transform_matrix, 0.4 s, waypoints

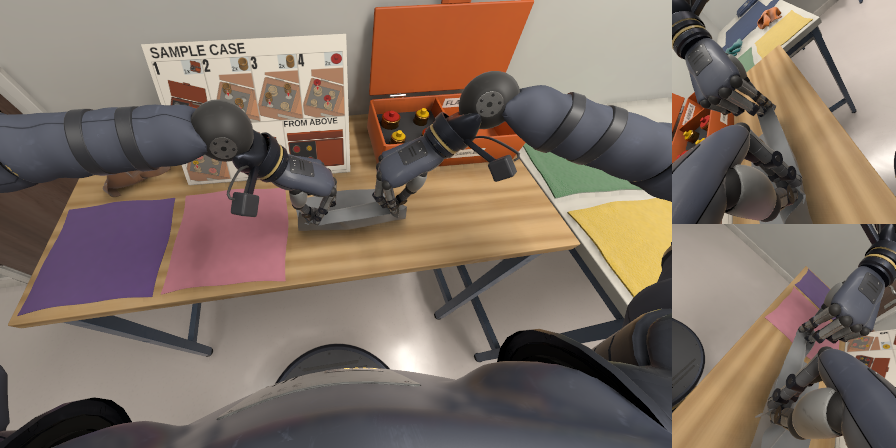R 403 -161 961, 0 0 -100, -5 100 0, 0, tips 14 40 125, 24 48 125, 8 51 126, -10 43 56, -22 42 51. L 399 -11 960, 0 0 -100, -5 100 0, 0, tips 13 -37 125, 25 -45 124, 6 -49 126, -10 -43 56, -22 -41 51. Base. Head -8 58. Camera 118 -10 1374, 52 -7 -85, -14 -99 0
right matrix: -0.999 -0.055 -0.002 0.403 -0.055 0.999 0.002 -0.161 0.002 0.002 -1.000 0.961; gripper: 0.000; thumb: 0.014 0.040 0.125; index: 0.024 0.048 0.125; middle: 0.008 0.051 0.126; ring: -0.010 0.043 0.056; little: -0.022 0.042 0.051
left matrix: -0.999 -0.050 -0.003 0.399 -0.050 0.999 0.003 -0.011 0.003 0.003 -1.000 0.960; gripper: 0.000; thumb: 0.013 -0.037 0.125; index: 0.025 -0.045 0.124; middle: 0.006 -0.049 0.126; ring: -0.010 -0.043 0.056; little: -0.022 -0.041 0.051
base: 0.000 0.000 0.000
head: -0.139 1.013

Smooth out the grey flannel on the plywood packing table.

right matrix: -0.999 -0.054 0.000 0.446 -0.054 0.999 0.001 -0.161 0.000 0.001 -1.000 0.950; thumb: 0.019 0.072 0.110; index: 0.019 0.034 0.118; middle: 0.004 0.037 0.118; little: -0.021 0.042 0.051
left matrix: -0.999 -0.050 -0.002 0.442 -0.050 0.999 0.003 -0.011 0.002 0.003 -1.000 0.950; thumb: 0.018 -0.068 0.110; index: 0.019 -0.035 0.119; middle: 0.004 -0.034 0.116; ring: -0.010 -0.044 0.056; little: -0.021 -0.041 0.051
